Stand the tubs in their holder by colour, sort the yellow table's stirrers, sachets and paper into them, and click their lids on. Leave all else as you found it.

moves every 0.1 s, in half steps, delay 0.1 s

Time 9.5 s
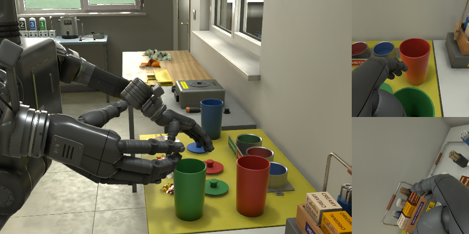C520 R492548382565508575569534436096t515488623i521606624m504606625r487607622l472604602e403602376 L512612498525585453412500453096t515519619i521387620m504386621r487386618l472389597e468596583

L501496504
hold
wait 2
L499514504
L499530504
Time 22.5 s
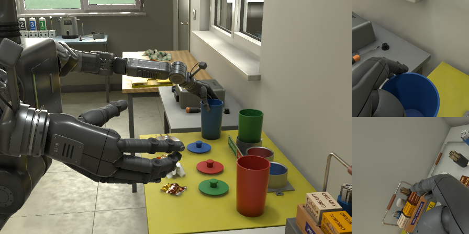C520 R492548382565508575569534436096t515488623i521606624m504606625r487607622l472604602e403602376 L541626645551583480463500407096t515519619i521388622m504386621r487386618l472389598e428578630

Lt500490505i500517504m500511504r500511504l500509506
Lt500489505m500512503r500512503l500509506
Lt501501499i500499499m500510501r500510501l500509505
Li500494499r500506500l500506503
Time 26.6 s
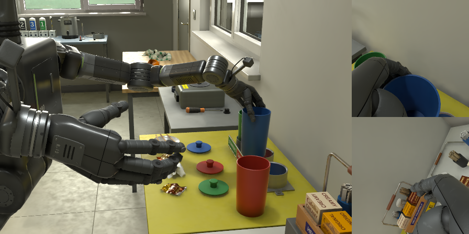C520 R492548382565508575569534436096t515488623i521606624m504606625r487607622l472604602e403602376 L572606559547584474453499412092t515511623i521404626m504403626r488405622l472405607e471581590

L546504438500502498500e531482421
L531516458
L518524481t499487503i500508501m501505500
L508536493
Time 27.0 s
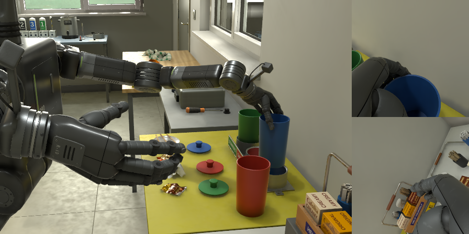C520 R492548381565508575569534436096t515488623i521606624m504606625r487607622l472604602e403602376 L583607545547584473452499412092t516511623i520404626m504403626r487405621l472405607e479578574

L500544502
L498546502
L498546502
L498544502
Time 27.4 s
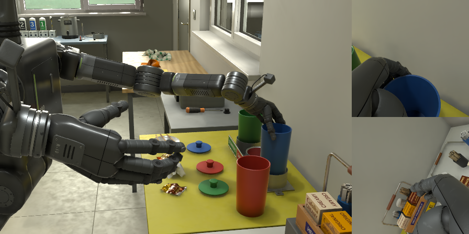C520 R492548382565508575569534436096t515488623i521606624m504606625r487607622l472604602e403602376 L584616544547584473452499412093t515511623i521404626m504403626r487405621l472405607e478581571

L498534502
L498522502
L498508502
hold
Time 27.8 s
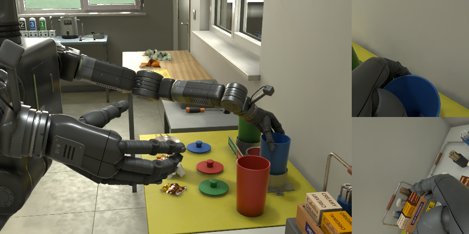C520 R492548382565508575569534436096t515488623i521606624m504606625r487607622l472604602e403602376 L584624544547584473452499412093t515511623i521404626m504403626r487405621l472405607e477584569

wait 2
Lt500494502i499504501m500502500r500501500
L500496502t500499500i499500500m499500500r499500500
L500494502t500500499i500499500m500499500r500499500l500499500
L500492502t500501499i500499500m500498500r500498500l500498499
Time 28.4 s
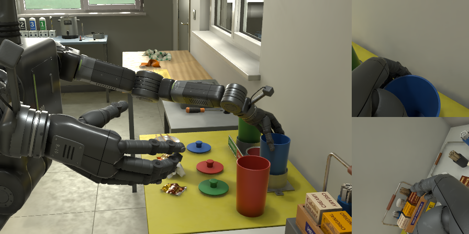C520 R492548382565508575569534436096t515488623i521606624m504606625r487607622l472604602e403602376 L584624544547584473452499412095t515513623i521403626m504402626r487405621l472405607e477584569

L498482502t500502499i500498500m501497500r501497500l500498499
L496470501t500503498i500496500m500496500r500496500l500497498
L491450492t500508496i500487496m500487497r500486498l500490495
L482436478500502500500t499508496i500487495m500487496r500484496l500489494e506476509
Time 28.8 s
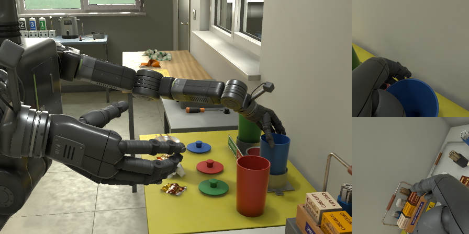C520 R492548382565508575569534436096t515488623i521606624m504606625r487607622l472604602e403602376 L584620544547584473452499412096t515515621i521399626m504398625r487401621l473404607e478583570

L465444452500510500500t500505497i500490495l499486491
L450462426500518500500t501500500l499491494
L443484412500522500500t501498501
L441494410498522498500
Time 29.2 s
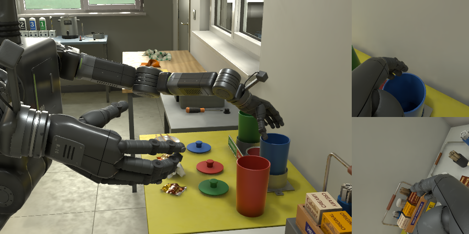C520 R492548382565508575569534437096t515488623i521606624m504606625r487607622l472604602e403602376 L576610532545584469445499417096t515521618i521387620m504386622r487386618l472391599e478582572

L439506410498526498500e494520501
L442512414498528500500e494518499
L449516424500526500500e495516493
L456514436500520500500e497516487
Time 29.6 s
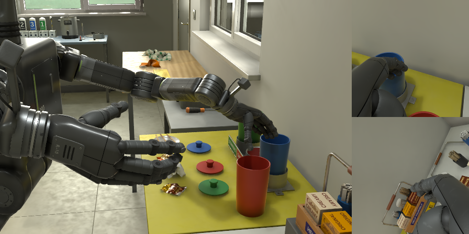C520 R492548382565508575569534437096t515488623i521606624m504606625r487607622l472604602e403602376 L564612513539583461431499428096t515519619i521387620m504386622r487386617l472390598e476586572

L467510452500512500500e499512487
L476508468e499510487
L489504485498502500500e500504492
hold
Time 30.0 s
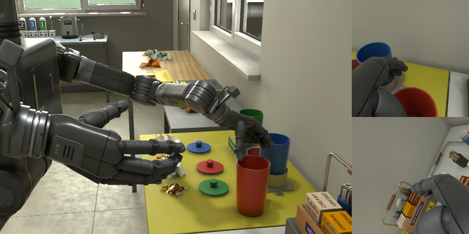C520 R492548382565508575569534436096t515488623i521606624m504606625r487607622l472604602e403602376 L558614503537584459425500433096t515519619i521387620m504386622r487386617l472390598e476588570

hold
hold
hold
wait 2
L497494503
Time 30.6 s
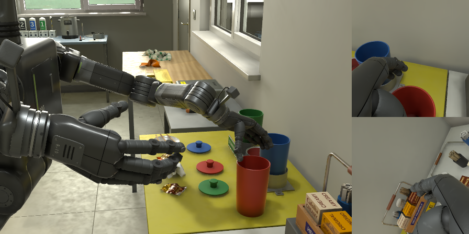C520 R492548382565508575569534436096t515488623i521606624m504606625r487607622l472604602e403602376 L558614503536583458425499434096t515519619i521387620m504386622r487386617l472390598e476589570

hold
hold
hold
L500512502
L500526502
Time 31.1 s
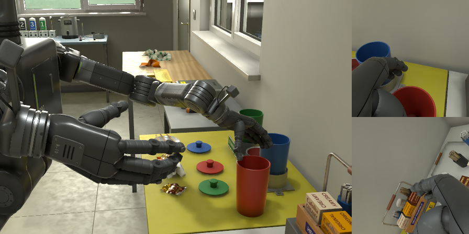C520 R492548382565508575569534436096t515488623i521606624m504606625r487607622l472604602e403602376 L558614503536583458425499434096t515519619i521387620m504386622r487386617l472390598e476589570

L500542502
L500550502
L500546502502500498500
L498532500
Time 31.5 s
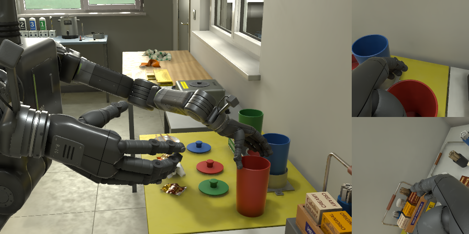C520 R492548382565508575569534436096t515488623i521606624m504606625r487607622l472604602e403602376 L558622503536583458425499434096t515519619i521387620m504386622r487386617l472390598e474592570

L498514500
L498504502
hold
hold
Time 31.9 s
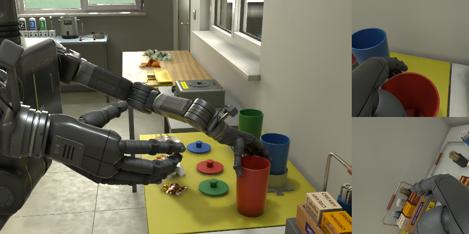C520 R492548382565508575569534436096t515488623i521606624m504606625r487607622l472604602e403602376 L558626503537583459425501434096t515519619i521387620m504386622r487386617l472390598e473594569

Lt500498502i500502502m500504502r500503502l500507505
Lt500492504i500508504m500509503r500508504l500511507
Lt500488505i500513505m500513503r500512504l500512507
Lt500488504i500514504m500511502r500512502l500504502
Lm500507501r500506501l500503502
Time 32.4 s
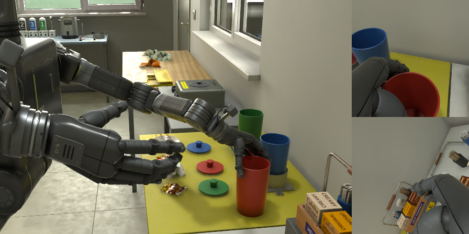C520 R492548382565508575569534436096t515488623i521606624m504606625r487607622l472604602e403602376 L558626503537583459425501434096t515513622i521394624m504395624r488394621l472400605e473594569

Lt500506498i500503501m500501500r500505500
Lt500498500i500505501m500502500r500506500l500501501
Lt500488503i500508502m500503501r500505500
L500496502t500480504i499509502m500505501
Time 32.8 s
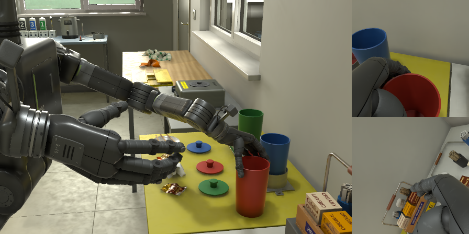C520 R492548382565508575569534436096t515488623i521606624m504606625r487607622l472604602e403602376 L558626503537583459425501434096t516513622i521400625m504400625r488403622l472404606e473594569

L500486502t500483503m500504500r500502500
L500474502t500480504i499514501m500509500l500502501
L500458502t500482504r500503500l500503501e509478504
L500448502m500509500r500504500e511474504
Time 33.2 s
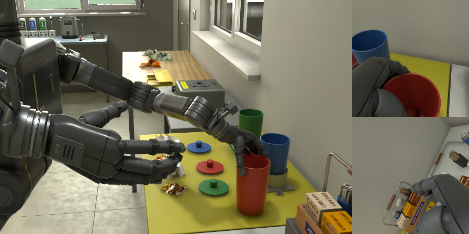C520 R492548382565508575569534436096t515488623i521606624m504606625r487607622l472604602e403602376 L558624503537583459425500434092t516508624i521401625m504401626r487404622l472406608e473594569

L498454502i500510501e510478502
L498468502
L497482503
hold
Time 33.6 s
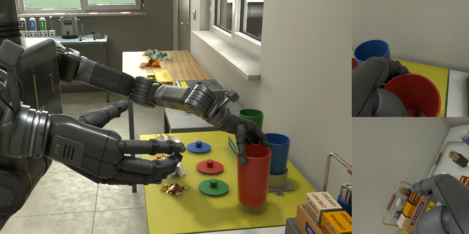C520 R492548382565508575569534436096t515488623i521606624m504606625r487607622l472604602e403602376 L558616503537583459425501434094t516511623i521403625m504401625r487405621l472409608e475589570

hold
hold
L491494514t499479504
L479488530
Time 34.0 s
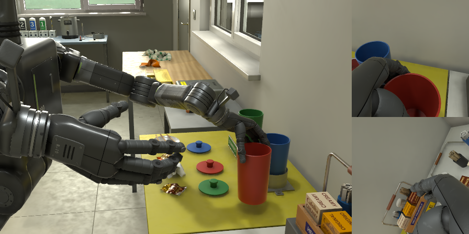C520 R492548382565508575569534436096t515488623i521606624m504606625r487607622l472604602e403602376 L558615503537583459425501434094t516511623i521403625m504401625r487405621l472409608e475589570

L466480556498504500500
L457474577498508502500
L459472598500512502500e464490603
L467472606502514502500e459480606
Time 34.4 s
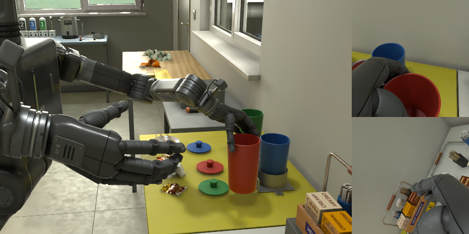C520 R492548382565508576569534437096t515488623i521606624m504606625r487607622l472604602e403602376 L551611515535583457423500436093t516510624i521403625m504401625r487405621l472409608e472590582

L482474613502516500500t498480504m501509500e452478602
L498476614500516500500e450476590
L514478615500516502500
L527482616500516502500
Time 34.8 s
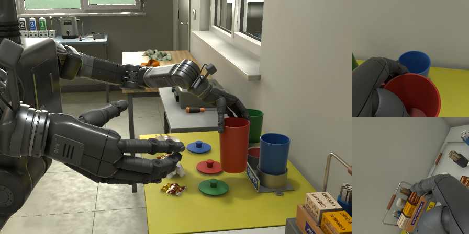C520 R492548382565508575569534436096t515488623i521606624m504606625r487607622l472604602e403602376 L549606541529584454416500446095t515512623i521403625m504401625r487404621l472409608e460584606

L538484610500516502500
L549486608500516500500
L561492599500516500500
L574498587502514500500
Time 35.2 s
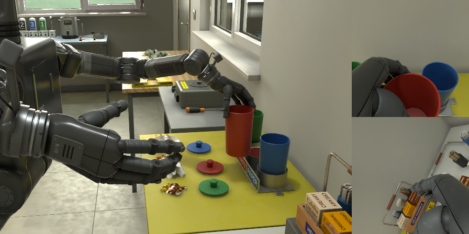C520 R492548382565508575569534436096t515488623i521606624m504606625r487607622l472604602e403602376 L556604561523584451410499456095t515512623i521403625m504401625r487404621l472409608e456581612

L584502565502512500500
L590508548502510500500
L573516530
L552524517
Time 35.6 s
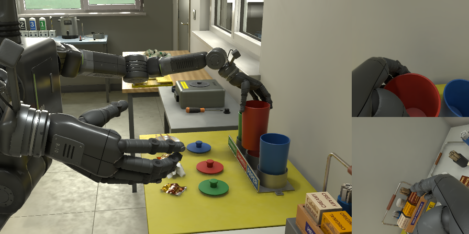C520 R492548382565508575569534436096t515488623i521606624m504606625r487607622l472604602e403602376 L574605574518584449407498463095t515512623i521403625m504401625r487404621l472409608e464577605

L527532510
L509536504500500498500t500479504i499509501r501504501
L500544502
L498546502
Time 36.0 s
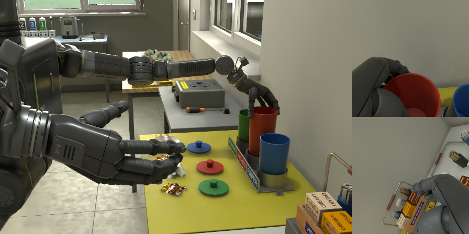C520 R492548382565508575569534436096t515488623i521606624m504606625r487607622l472604602e403602376 L579612575518584449407499464093t515510624i521403625m504401625r487404622l472409608e469578597

L498548502e499514496
L498544500
L498534500
L498522500
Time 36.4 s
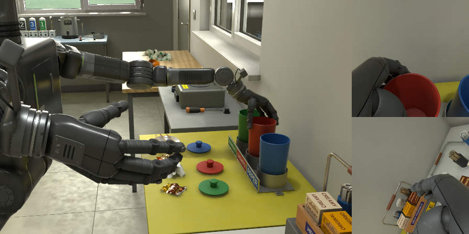C520 R492548382565508575569534436096t515488623i521606624m504606625r487607622l472604602e403602376 L579622575518584449407499464092t515509624i521403625m504401625r487404622l472409608e468581596

L500508502
L498502502
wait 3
L500496502t500491502i500505501m500505500r500501500
L500494502t499500500i500501500m500501500r500501500
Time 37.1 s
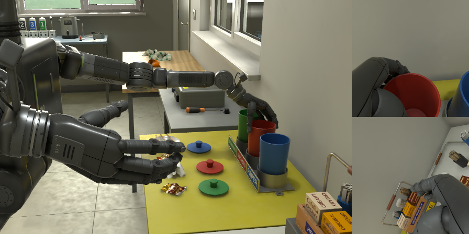C520 R492548382565508575569534436096t515488623i521606624m504606625r487607622l472604602e403602376 L579624575519584450407499464092t515509624i521403625m504401625r487404622l472409608e468582595

L500492500t500501499i500499500m500499500r500499500l500499500
L498488502t500501499i500498500m500498500r500498500l500498500
L498476502t500501499i500497500m500497500r500497500l500497499
L495464503t500503499i500497500m500497500r500497500
